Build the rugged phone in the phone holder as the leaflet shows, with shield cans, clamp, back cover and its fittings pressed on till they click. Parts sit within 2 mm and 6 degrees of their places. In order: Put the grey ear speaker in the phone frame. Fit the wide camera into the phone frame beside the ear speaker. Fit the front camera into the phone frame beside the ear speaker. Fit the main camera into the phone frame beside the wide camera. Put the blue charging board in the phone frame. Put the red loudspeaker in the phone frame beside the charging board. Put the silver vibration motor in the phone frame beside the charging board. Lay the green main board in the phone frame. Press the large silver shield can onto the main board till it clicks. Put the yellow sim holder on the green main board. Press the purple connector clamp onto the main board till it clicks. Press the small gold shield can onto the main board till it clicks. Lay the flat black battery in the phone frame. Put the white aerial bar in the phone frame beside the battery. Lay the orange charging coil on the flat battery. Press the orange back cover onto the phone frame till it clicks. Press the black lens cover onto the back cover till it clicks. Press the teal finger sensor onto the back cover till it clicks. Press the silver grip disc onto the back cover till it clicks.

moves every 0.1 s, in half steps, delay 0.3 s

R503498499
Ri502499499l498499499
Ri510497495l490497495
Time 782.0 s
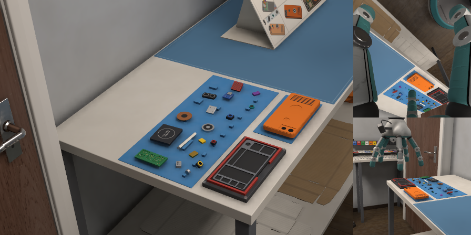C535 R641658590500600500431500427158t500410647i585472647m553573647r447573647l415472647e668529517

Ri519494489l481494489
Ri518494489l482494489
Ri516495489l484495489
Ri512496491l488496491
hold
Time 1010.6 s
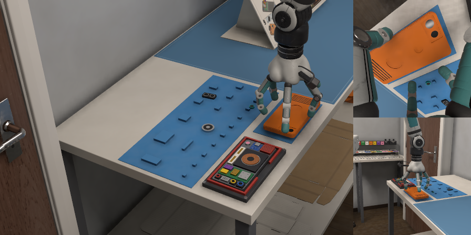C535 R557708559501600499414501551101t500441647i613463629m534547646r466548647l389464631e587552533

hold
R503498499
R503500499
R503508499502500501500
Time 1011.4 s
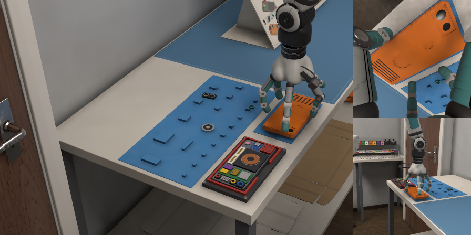C535 R559711561501600500416501555101t500441647i613463629m534548646r466548647l389464631e588553535

hold
hold
hold
Rt500503500m498497500r502497500
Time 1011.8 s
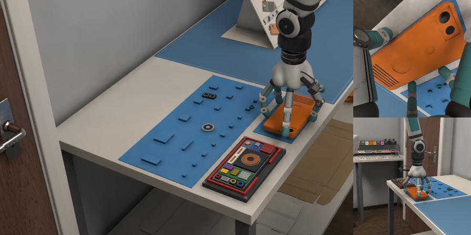C535 R559713561501600500416501555101t500441647i613463629m534548646r466548647l389464631e586556537

Rt500505500m497496500r503496500
Rm497496500r503496500
Rt500505500m497496500r503496500
Rt500505500m497496500r503496500
Rt500501500m500499500r500499500
Rt500503499i498501502m499497500r501497500l500501500
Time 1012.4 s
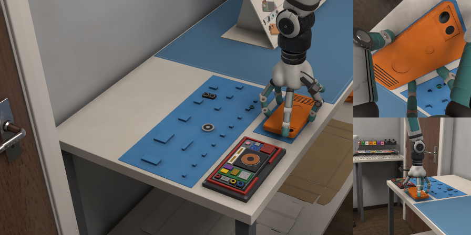C535 R559713561501600500416500555092t500446647i613463629m531544647r469544647l389464630e586556537

Ri496501503l502501502
Rt500505499i495501504l503501502
Ri495502504l502500502
R503494499i494502504
R503488499
R503480499i496501503
R504474500
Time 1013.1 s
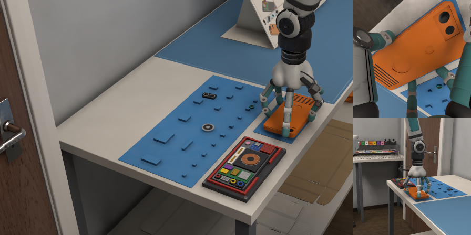C535 R559713561501600500416500555091t500446647i607465634m531543647r469543647l393465635e586556537

R504478502t500504500l501501501
R502488501
hold
hold
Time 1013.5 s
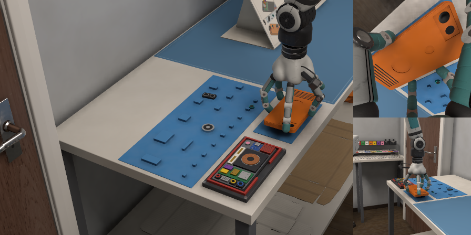C535 R559709561500600500416500555091t500446647i602467637m531543647r469543647l393465634e588553535

hold
R493492486
R481488469
R465488447
R450490427
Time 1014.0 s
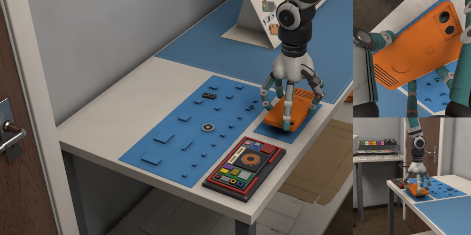C535 R559708561501600500416500555091t500446647i602467638m531543647r469543647l394466635e588552535

R438492408
R432496399
R428498397
R430502398
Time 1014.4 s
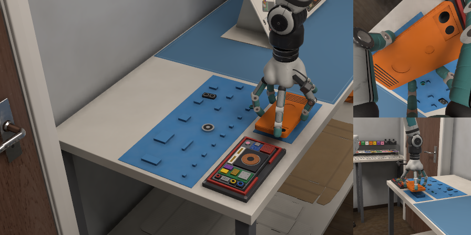C535 R551706550501600500416500555091t500446647i602467638m531543647r469543647l394466635e584550527

R437506406
R445508418
R461510441
R475512462
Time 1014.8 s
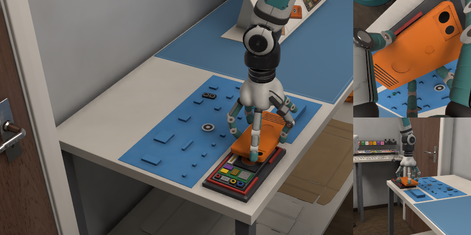C535 R535706528501600501416500555091t500446647i602467638m531543647r469543647l394466635e576551513

R490508482
hold
hold
hold
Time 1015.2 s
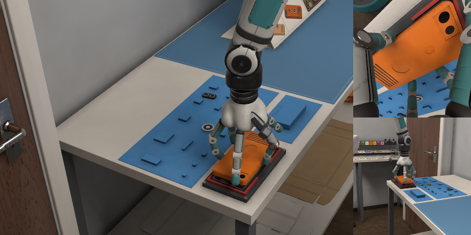C535 R525709514501600501416501555091t500446647i602467638m531543647r469543647l394466635e570555504

hold
R502502501
R502506501
R502508501
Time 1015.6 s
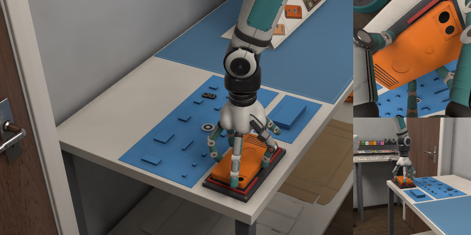C535 R525709513501600500416500555091t500446647i602467638m531543647r469543647l394466635e570556504

R502506501
hold
hold
Rt500503500m499498500
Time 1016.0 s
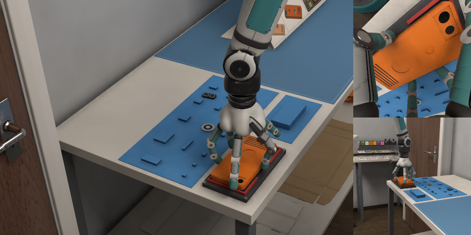C535 R525711514501600500416501555091t500446647i602467638m531543647r469543647l394466635e569557505

Rt500501500m500499500r500499500
Rt500499500m500501500r500501500
Rm501501500r499501500
Rt500499500m501501500r499501500
Rt500499500m501501500r499501500
Rt500497500m502503500r498503500
